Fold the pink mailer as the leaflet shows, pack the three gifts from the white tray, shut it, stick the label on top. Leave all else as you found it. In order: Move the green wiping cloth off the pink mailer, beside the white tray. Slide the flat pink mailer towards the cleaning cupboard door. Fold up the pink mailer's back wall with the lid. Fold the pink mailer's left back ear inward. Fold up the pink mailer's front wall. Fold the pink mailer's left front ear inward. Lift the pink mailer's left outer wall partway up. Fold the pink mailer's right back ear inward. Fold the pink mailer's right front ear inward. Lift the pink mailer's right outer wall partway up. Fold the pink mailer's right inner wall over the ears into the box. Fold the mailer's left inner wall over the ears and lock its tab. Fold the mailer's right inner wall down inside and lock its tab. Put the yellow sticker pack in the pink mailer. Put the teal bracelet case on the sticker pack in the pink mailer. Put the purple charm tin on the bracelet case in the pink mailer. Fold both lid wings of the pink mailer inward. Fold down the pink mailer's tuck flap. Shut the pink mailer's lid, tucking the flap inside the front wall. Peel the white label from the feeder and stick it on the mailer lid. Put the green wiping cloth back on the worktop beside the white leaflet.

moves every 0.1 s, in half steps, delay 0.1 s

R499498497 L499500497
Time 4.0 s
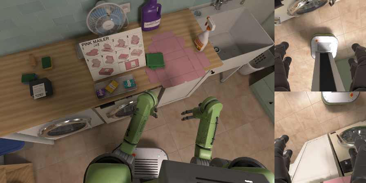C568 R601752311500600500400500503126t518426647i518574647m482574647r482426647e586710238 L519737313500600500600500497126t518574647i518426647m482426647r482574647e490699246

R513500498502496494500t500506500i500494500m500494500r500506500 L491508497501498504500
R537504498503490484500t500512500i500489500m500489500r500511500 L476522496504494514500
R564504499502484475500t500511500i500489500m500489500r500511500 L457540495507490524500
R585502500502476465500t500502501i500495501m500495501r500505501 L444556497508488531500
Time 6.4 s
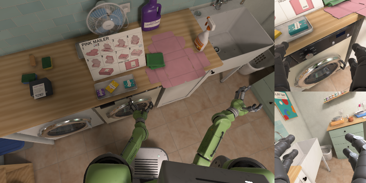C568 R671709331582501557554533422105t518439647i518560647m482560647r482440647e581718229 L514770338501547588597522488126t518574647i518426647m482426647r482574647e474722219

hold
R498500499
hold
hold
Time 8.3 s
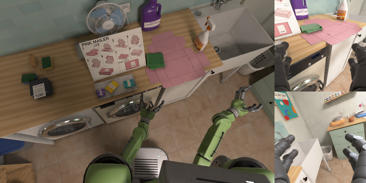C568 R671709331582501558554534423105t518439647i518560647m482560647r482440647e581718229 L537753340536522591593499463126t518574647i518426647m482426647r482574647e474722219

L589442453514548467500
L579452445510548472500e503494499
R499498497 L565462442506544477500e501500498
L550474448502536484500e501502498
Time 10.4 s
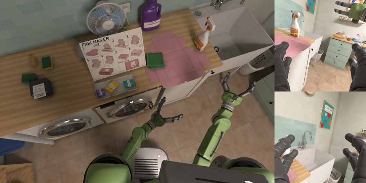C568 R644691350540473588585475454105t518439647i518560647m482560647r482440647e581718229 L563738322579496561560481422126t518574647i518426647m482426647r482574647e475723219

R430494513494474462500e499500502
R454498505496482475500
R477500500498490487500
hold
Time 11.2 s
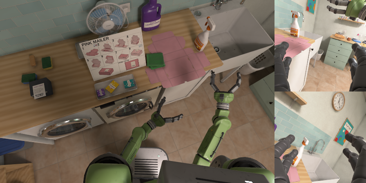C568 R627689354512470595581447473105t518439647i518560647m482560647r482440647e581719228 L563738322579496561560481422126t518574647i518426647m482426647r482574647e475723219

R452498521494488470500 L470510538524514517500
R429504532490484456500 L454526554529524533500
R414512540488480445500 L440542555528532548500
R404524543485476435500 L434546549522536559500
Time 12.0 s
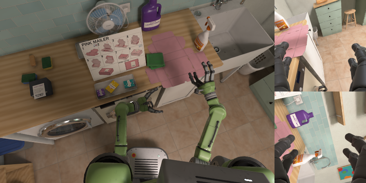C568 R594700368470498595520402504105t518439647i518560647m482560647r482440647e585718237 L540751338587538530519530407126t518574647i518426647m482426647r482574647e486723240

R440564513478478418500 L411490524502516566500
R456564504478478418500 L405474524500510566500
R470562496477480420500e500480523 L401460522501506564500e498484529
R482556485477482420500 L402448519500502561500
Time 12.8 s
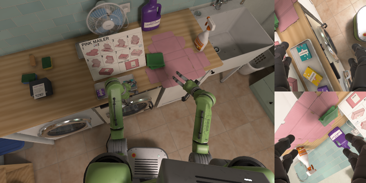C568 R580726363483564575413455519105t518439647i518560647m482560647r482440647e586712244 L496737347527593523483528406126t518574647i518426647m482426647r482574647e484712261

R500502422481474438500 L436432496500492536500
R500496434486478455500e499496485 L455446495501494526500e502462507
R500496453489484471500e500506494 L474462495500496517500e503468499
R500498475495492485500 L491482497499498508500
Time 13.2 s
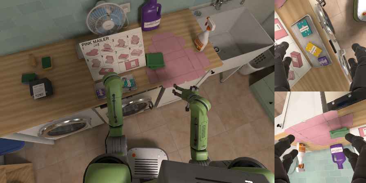C568 R581726348500576566400496505105t518439647i518560647m482560647r482440647e585711237 L482724346504597524482524405126t518574647i518426647m482426647r482574647e484703265

hold
L503498499
hold
hold
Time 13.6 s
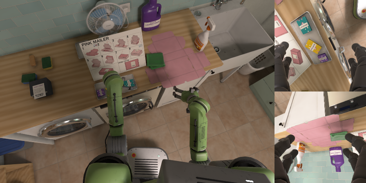C568 R581727346502577564400500503105t518439647i518560647m482560647r482440647e585712236 L481723346501597524482524405126t518574647i518426647m482426647r482574647e484701265

B501497501
B504490504
B507483507
B510477509
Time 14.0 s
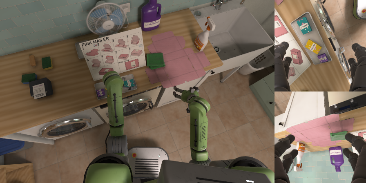C568 R582726347502576564400500502105t518439647i518560647m482560647r482440647e587712237 L482723346502597524483524404126t518574647i518426647m482426647r482574647e486701265

B513470511
B515464513
B517458516
B520454518
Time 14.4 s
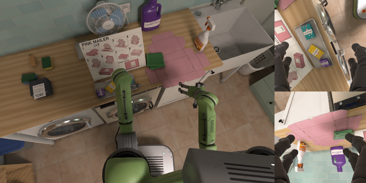C568 R592727354499577564400500499105t518439647i518560647m482560647r482440647e599712244 L492723350500597524486524404126t518574647i518426647m482426647r482574647e497701268

B522449520
B524446521
B525442522
B527439523
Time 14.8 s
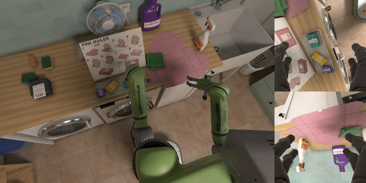C568 R606726367495576564400500493105t518439647i518560647m482560647r482440647e619712257 L506723356499597524492524403126t518574647i518426647m482426647r482574647e516701275

B527437524
B528436525
B528435525
B528435525
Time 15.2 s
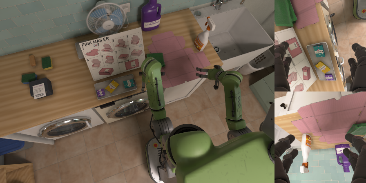C568 R623727384490577564401500485105t518439647i518560647m482560647r482440647e643712274 L525723366497597524499524403126t518574647i518426647m482426647r482574647e539701285

B528436525
B528437525
B526440524
B525443522
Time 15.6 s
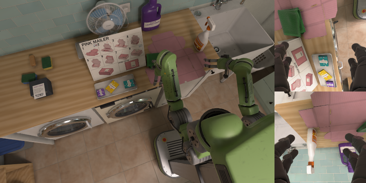C568 R639727402485577563403500478105t518439647i518560647m482560647r482440647e667712294 L542723377495597523507524403126t518574647i518426647m482426647r482574647e563701297

B523446520
B522450519
B519455518
B517460516
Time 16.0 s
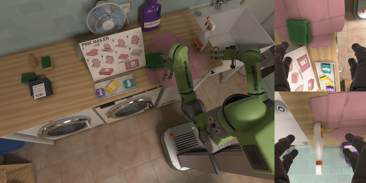C568 R650727418481577562404499472105t518439647i518560647m482560647r482440647e686712312 L555723387494597523513524404126t518574647i518426647m482426647r482574647e582701309

B514466513
B512472510
B509478508
B506485506
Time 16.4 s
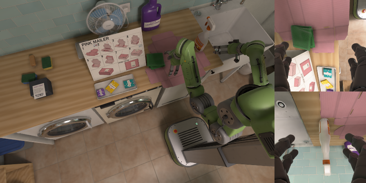C568 R657727428479577561405499468105t518439647i518560647m482560647r482440647e697712325 L563723393493597523516524404126t518574647i518426647m482426647r482574647e593701317

B503492503
hold
hold
hold
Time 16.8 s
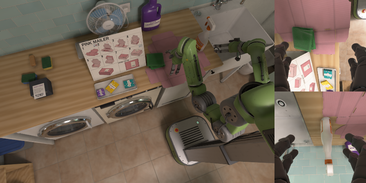C568 R658727430479577561405500467105t518439647i518560647m482560647r482440647e700712328 L565723394493597523517524404126t518574647i518426647m482426647r482574647e597701319

hold
hold
hold
hold
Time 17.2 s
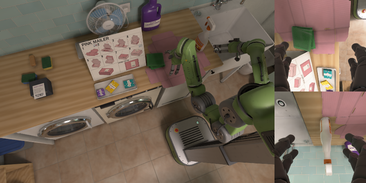C568 R658726429479577561405500467105t518439647i518560647m482560647r482440647e700712328 L564723394493597523517524404126t518574647i518426647m482426647r482574647e596701319

hold
hold
hold
R501508498e499508502 L501508498e499508502
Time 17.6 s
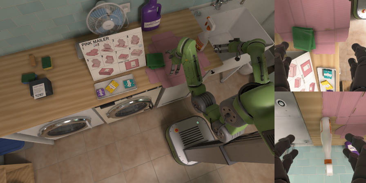C568 R658726429479577561405500467105t518439647i518560647m482560647r482440647e700712328 L564723394493597523517524404126t518574647i518426647m482426647r482574647e596701319

R501524498e499524502 L501524498e499524502
R501538498e500538500 L503538499e500538500
R501548498e501544498 L501546498e500546500
R503552499e501546498 L501552498e500550500
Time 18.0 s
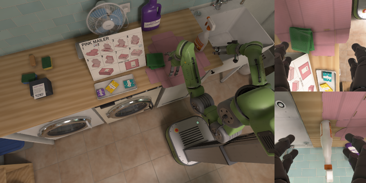C568 R658733429479577561405500467105t518439647i518560647m482560647r482440647e700717328 L564730394493597523517524404126t518574647i518426647m482426647r482574647e597706319

R503548499e500546500 L501548498e500548500
R501540498e499544502 L501540498e499542502
R501530498e498540506 L501528498e499534504
R501514498e498524506 L501514498e499520504
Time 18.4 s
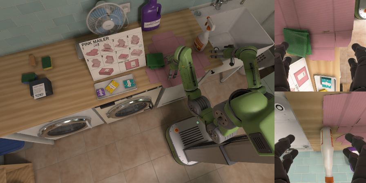C568 R658743429479577561405500467105t518439647i518560647m482560647r482440647e701727328 L564740394493597523517524404126t518574647i518426647m482426647r482574647e597716319

L501502498
hold
hold
hold
hold
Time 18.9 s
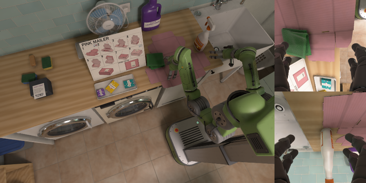C568 R658744429479577561405500467105t518439647i518560647m482560647r482440647e700730328 L564741394493597523517524404126t518574647i518426647m482426647r482574647e596719319

Lt500504498i500496498m500496498r500504498
Lt500513492i500487493m500487493r500513493
Lt500521486i500478487m500478487r500522487
Lt500523483i500476484m500476484r500524484
hold
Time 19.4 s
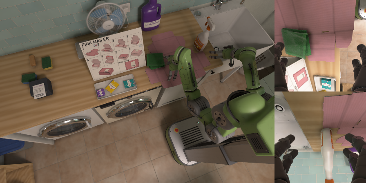C568 R658744430479577561405500467105t518439647i518560647m482560647r482440647e700730328 L564741394493597523517524404126t518586639i518415641m482415641r482585641e596719319

Lt500506494
Lt500501498
hold
Rt500503500i500498500m500498500r500502500 L500500500t500498502i500503502m500503502r500498502
R495500507504500501500t500506500i500494501m500494501r500506501 L492510516496500499500t500495505i500506504m500506504r500494504
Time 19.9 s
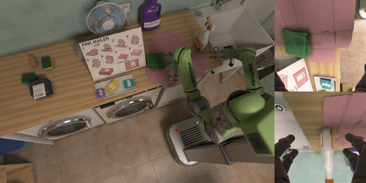C568 R658744430479577561405500467105t518439647i518560647m482560647r482440647e700730328 L564741394493597523517524404126t518601627i518398629m482398629r482602629e596719319

R487502519508500503500t500502500i500499500m500499500r500501500 L483522536492500497500t500495504e483488536
R476504532511500504500t500504501i500494501m500494501r500506501 L471538558491498497500t500496503i500506503m500506503e476482555
R471506541515500505500t500499500i500501500m500501500r500499500e494508511 L463548574489498496500t500494505i500505503m500505503r500496502e467486575
R466506547517498506500 L459552581486498497500t500495504i500504502m500504502r500496502
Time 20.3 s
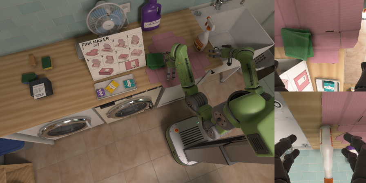C568 R655745434477573564405499467097t518443647i518556647m482556647r482444647e699731330 L561746401495598518518518403126t518596632i518405633m482405633r482596633e593716327

R463504551519498507500i500503499m500503499r500497499 L460550583486498497500t500499501i500501501m500501501r500500499
R467504546519500507500 L461550580487498495500t500496502i500508504m500508504r500494503
R474504538517500506500 L463548574489500496500t500499501i500501501m500501501r500499501
R480502527513500505500 L471538560492500499500r500498501
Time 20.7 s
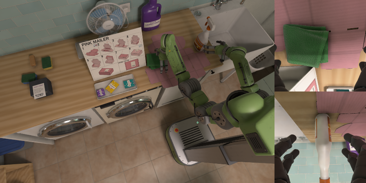C568 R647746445474563573406500467099t518442647i518558647m482558647r482442647e697733335 L552758419499600505520505402126t518591635i518409636m482409636r482592634e584710347

R485502518509500503500 L479526541496498501500
R493500508 L489512519t500501499
L497502503502500501500
hold
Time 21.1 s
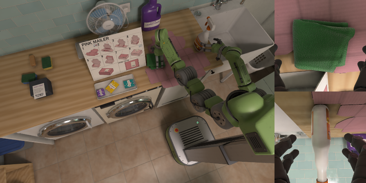C568 R643747450473558577406500467100t518442647i518558646m482558646r482442646e696734337 L547764429500600499521499402126t518591636i518409636m482409636r482590635e579703358

hold
hold
hold
L503498499
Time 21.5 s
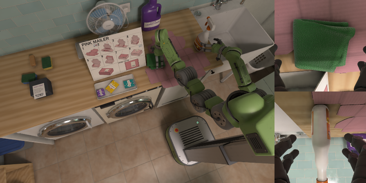C568 R644747450473557577406500467100t518442647i518558646m482558646r482442646e696734337 L547764429500600500520500402126t518591635i518409636m482409636r482590635e579703358

R502500501
hold
hold
hold
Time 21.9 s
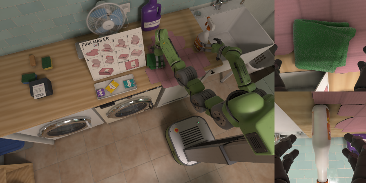C568 R644747450473558577406500467100t518442647i518558646m482558646r482442646e696734337 L547764429500600500520500402126t518591635i518409636m482409636r482590635e579703358

R495508513t500506500i500494500m500494500r500506500 L503510497t500499501i500503502m500503502
R489520530 L503522497t500496502i500508504m500508504r500495503
R485530541i500494500m500494500r500506500 L503528497t500498501i500501500m500501500r500499501
R484534545 L501526496i500499499m500499499
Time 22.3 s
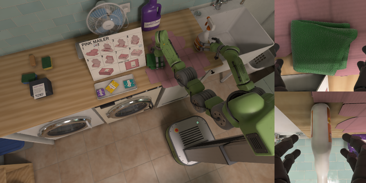C568 R642750455473558577406500467090t518447647i518553646m482553646r482447646e694734340 L547767429500600500520500402126t518589636i518413638m482413638r482588637e579704358

R486528540 L503526497t500501500
R491522531 L503520497t500500501i500501501m500501501r500499501
R494518523t500501500i500492500m500492500r500508500 L502510494t500494505i500507505m500507505r500493505
R493514519t500498500i500499500m500499500r500501500 Lt500488508i500510507m500510507r500489507
